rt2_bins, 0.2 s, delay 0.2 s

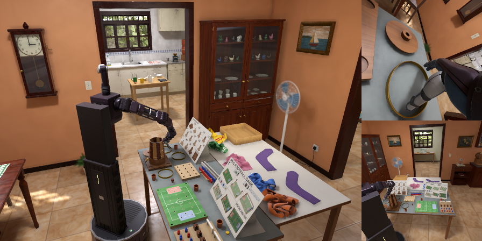R 451 -260 38, 17 -2 -98, 0 100 -2, 81, tips 13 -9 104, 19 100 99, 4 99 103, -9 34 56, -18 33 50. Base. Camera -1286 -1267 1127, 83 40 -38, 43 -90 -2

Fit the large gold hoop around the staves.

0 128 127 122 128 128 128 0 128 128 128 128 128 128 128 128 128 128 128 128 128 128 128 128 128 128
